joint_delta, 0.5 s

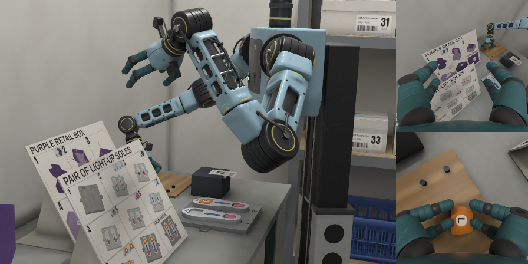R joints 36 43 -49 51 85 -87 -43, 420 -347 22, -31 40 -86, 79 62 0, 21, tips 18 -19 108, 19 18 108, -19 21 109, -19 -22 109. L joints 17 47 17 134 94 -90 78, 412 198 454, 44 -69 -57, -85 -53 0, 85, tips 19 51 131, 19 -51 131, -19 -51 131, -19 51 131. Torso joints 836. Base. Camera 383 1582 592, -7 -98 -19, -100 6 3

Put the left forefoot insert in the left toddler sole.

R497513505526505491514501t500501500i500500500m500497499r500503499 L500500500500500500500501t500500500i500500500m500500500r500500500 B500500500
